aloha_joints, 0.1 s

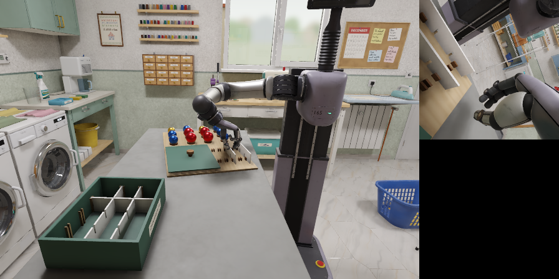R joints 111 110 67 105 -54 -97 -116, 277 -364 987, 16 17 -97, -36 93 10, 12, tips 12 27 105, 20 51 105, 5 52 105, -9 34 55. Torso joints 823. Base. Camera 1121 -321 1315, -93 -14 -34, -16 99 2
[1.934, 1.922, 1.177, 1.832, -0.940, -1.694, -2.027, 0.15, 0.012, 0.027, 0.105, 0.020, 0.051, 0.105, 0.005, 0.052, 0.105, -0.009, 0.034, 0.055, 0.823, 0.000, 0.000, 0.000]

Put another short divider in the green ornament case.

[1.934, 1.919, 1.176, 1.832, -0.939, -1.693, -2.025, 0.15, 0.012, 0.027, 0.105, 0.020, 0.051, 0.105, 0.005, 0.052, 0.105, -0.009, 0.034, 0.055, 0.823, -0.051, -0.007, -0.001]
